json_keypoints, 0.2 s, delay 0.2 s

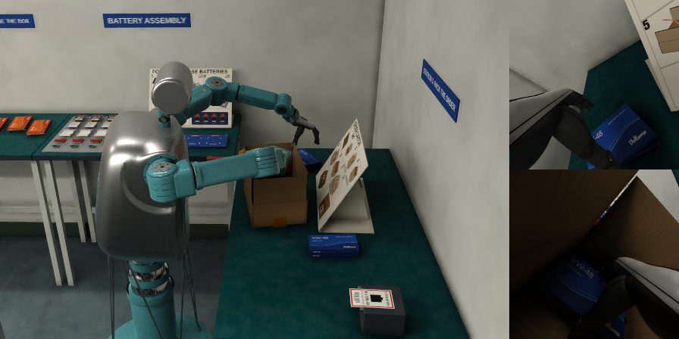R 480 162 27, 0 -1 -100, 3 100 -1, 83, tips 15 -2 126, 21 97 126, 4 96 126. L 684 431 96, 0 0 -100, -95 -31 0, 96, tips 16 12 123, 21 -106 124, 4 -106 126. Base. Camera 122 -1689 1066, 14 88 -45, 99 -16 -1
{"right": {"points": [480.3, 163.9, 147.2, 478.4, 110.9, 27.9, 481.6, 213.7, 26.5], "thumb": [15.0, -1.6, 125.5], "index": [21.4, 97.0, 126.0], "middle": [4.2, 95.5, 126.5]}, "left": {"points": [684.2, 430.8, 216.1, 629.1, 412.5, 96.2, 739.3, 448.8, 96.1], "thumb": [15.5, 11.9, 122.8], "index": [21.2, -105.6, 123.9], "middle": [3.8, -106.2, 125.6]}, "base": [0.0, 0.0, 0.000]}

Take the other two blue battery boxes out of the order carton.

{"right": {"points": [480.0, 163.9, 185.7, 478.2, 118.4, 66.3, 480.9, 206.4, 65.2], "thumb": [17.5, 29.3, 126.5], "index": [20.3, 73.2, 127.8], "middle": [4.2, 90.8, 126.5]}, "left": {"points": [684.3, 430.9, 216.0, 629.2, 412.6, 96.0, 739.4, 449.0, 96.0], "thumb": [15.6, 11.9, 122.8], "index": [21.1, -105.7, 123.9], "middle": [3.8, -106.4, 125.6]}}
